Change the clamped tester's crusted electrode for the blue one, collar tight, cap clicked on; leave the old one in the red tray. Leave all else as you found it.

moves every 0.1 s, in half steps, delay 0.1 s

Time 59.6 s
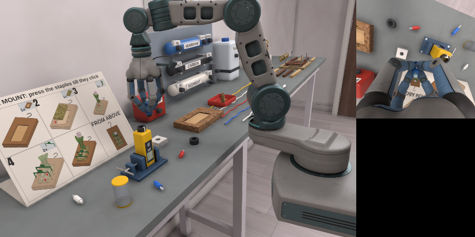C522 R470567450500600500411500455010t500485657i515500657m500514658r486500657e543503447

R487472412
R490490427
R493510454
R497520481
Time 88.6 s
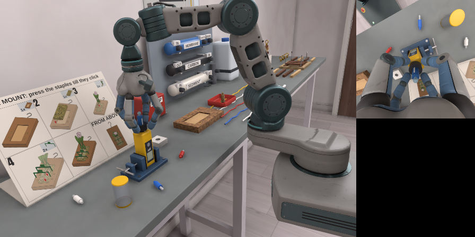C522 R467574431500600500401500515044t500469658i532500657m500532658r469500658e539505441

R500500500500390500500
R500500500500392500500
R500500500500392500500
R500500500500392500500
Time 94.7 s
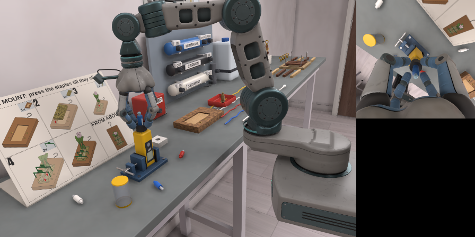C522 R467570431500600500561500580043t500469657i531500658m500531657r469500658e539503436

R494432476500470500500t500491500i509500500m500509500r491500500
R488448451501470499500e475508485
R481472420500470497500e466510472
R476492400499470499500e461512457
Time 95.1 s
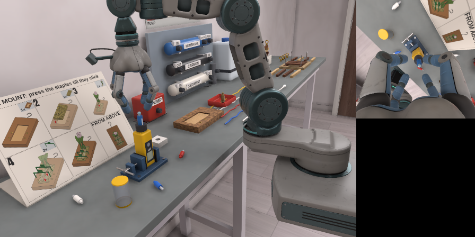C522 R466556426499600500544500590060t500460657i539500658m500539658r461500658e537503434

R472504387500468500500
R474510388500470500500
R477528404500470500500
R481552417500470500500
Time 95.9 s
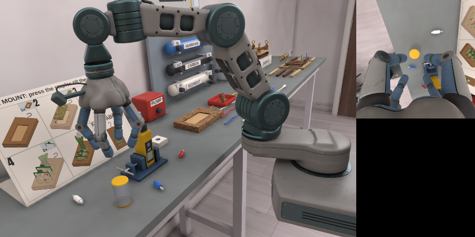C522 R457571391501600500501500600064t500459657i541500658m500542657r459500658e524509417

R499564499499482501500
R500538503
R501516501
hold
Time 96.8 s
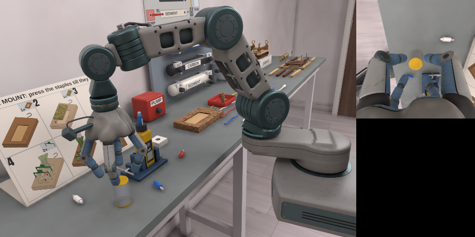C522 R457586389500600500487500599064t500459657i541500658m500542657r459500658e523510418

R501550501
R503564500t500504500i495500500m500495500r505500500
R503560500
R500546500t500510500i490500500m500490500r510500500
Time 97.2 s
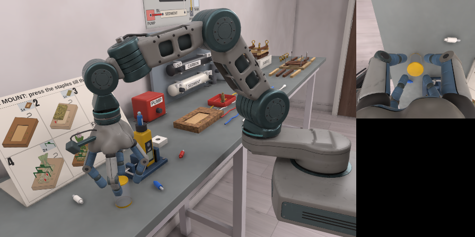C522 R457596390500600500488500599062t500460657i540500658m500541657r460500658e521512417

R500526500t500511500i488500500m500488500r513500500
R500512500t500511500i489500500m500488500r511500500
Rt500503499i493500498m500494498r507500498
Rt500507497i486500494m500487494r514500494
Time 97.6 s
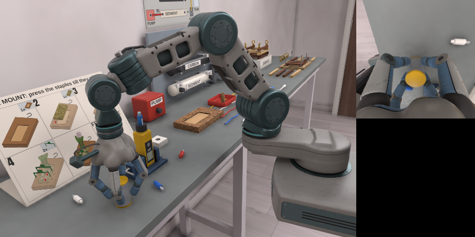C522 R457602390500600500487500599039t500471657i529500658m500529658r471500658e520513417

R499502501t500513493i477500488m500478489r522500488
Rt500514493i477500488m500477489r523500488
Rt500513494
Ri478500489
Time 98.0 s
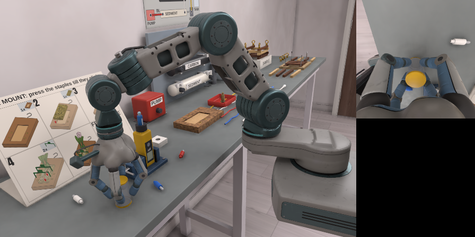C522 R457602390500600500487500599036t500473656i527500657m500527657r473500657e520513417

R500496500
R500490500
R500478500
R501460501
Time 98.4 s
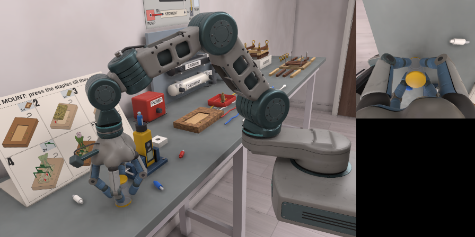C522 R457602390500600500487500599035t500473656i527500657m500527657r474500657e520513417

R503434503
R503412506
R504398513500498500500
R505392523
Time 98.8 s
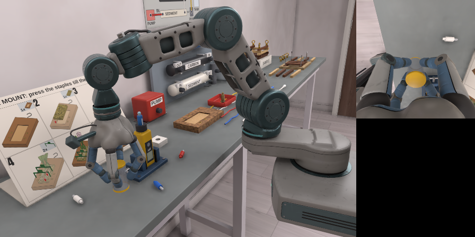C522 R457591390500600499487500599035t500473656i527500657m500527657r474500657e523510418

R510396537501498499500
R513406556e516494529
R518420573501498499500e518496540
R522434592e522492548
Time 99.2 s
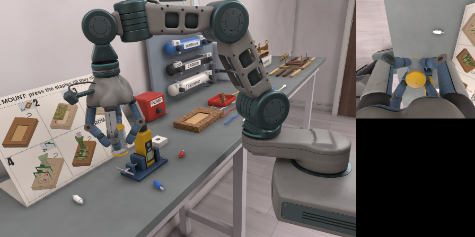C522 R459567398499600500486500599035t500473656i527500657m500527657r474500657e528507422

R523444596500498497500e522492545
R524448597
R523458593500498500500
R520474584
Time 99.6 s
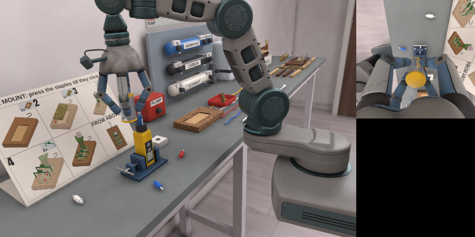C522 R463555415500600500485500599035t500473656i527500657m500527657r474500657e533505432

R516492562501498499500
R507512534
R501518513
R500510503
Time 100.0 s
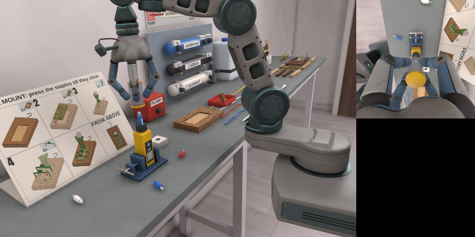C522 R467551431500600500483500599035t500473656i527500657m500527657r474500657e537504438

hold
hold
hold
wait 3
R500508500
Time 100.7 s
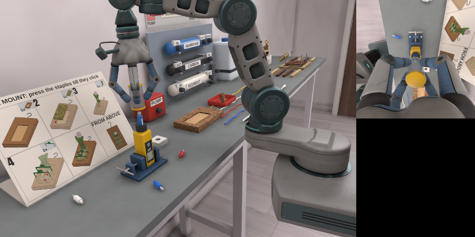C522 R467553431500600500483500599035t500473656i527500657m500527657r474500657e537504438

R500518500
R500532500
R501544501
R500546503
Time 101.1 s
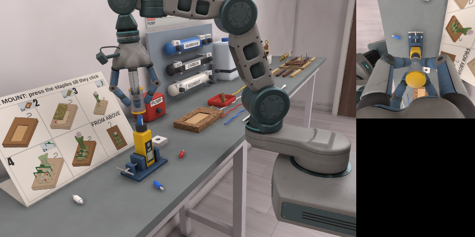C522 R467557431500600500483500599035t500473656i527500657m500527657r474500657e538504438

R501542501e507496496
R501534499e506496495
R500528497
R500524500
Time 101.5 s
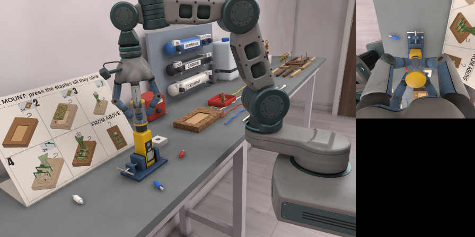C522 R467565432500600500483500599035t500473656i527500657m500527657r473500657e539504438

R501520501
R500516500
R500514500
R500514500
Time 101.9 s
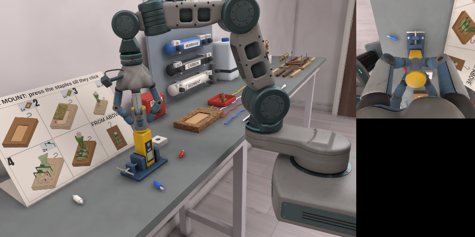C522 R467570431500600500483500599035t500473656i527500657m500527657r473500657e539504439

R500514500
hold
hold
R499502501t500512496m500478489
R499494501
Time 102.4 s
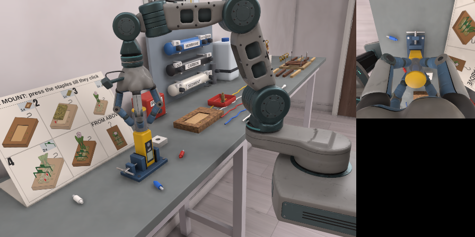C522 R467571431500600500483500599035t500473656i527500657m500527656r473500657e539504439

R500494500
R500494500
hold
hold
R500498500t500506497i488500495m500488495r512500495
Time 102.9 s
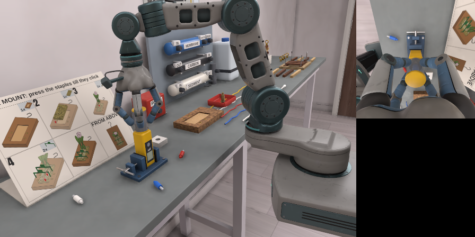C522 R467571431500600500483500599036t500472656i527500657m500527657r472500657e539504439

Rt500500499i501500500m500501500r501500500
Rt500498500i502500500m500502500r498500500
R500492500t500499500i501500500m500501500r499500500
R500480500t500498500i502500499m500502499r498500499
R500466500t500494501i506500500m500505500r495500500
R500444500t500481501i518500501m500518501r480500500
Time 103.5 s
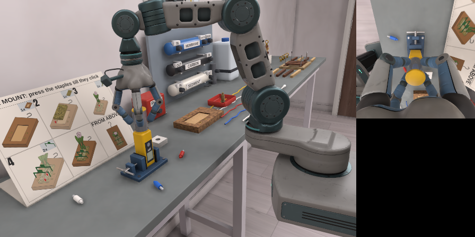C522 R467569431500600500483500599041t500470656i530500657m500530657r470500657e539504438

R503426500i518500501m500518501r482500501e497494470
R514412498r487500500e503492465
R527410491t500496500
R538420497
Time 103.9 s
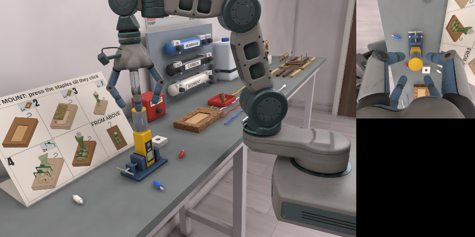C522 R468556432500600500484500599074t500453658i545500658m500546658r454500658e539503434

R543438499
R533460494
R521476497
R508490500
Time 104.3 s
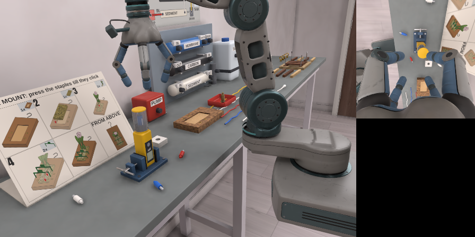C522 R476540430499600500483500599079t500451658i549500658m500549657r451500657e543501433

R503496500
hold
hold
hold
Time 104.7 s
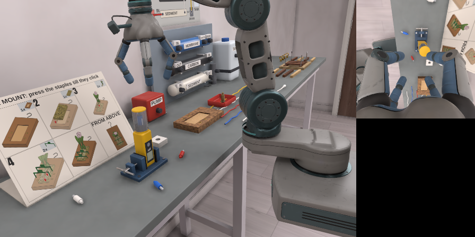C522 R477538430500600500483500599079t500451658i549500658m500549657r451500657e544501433

hold
hold
hold
hold
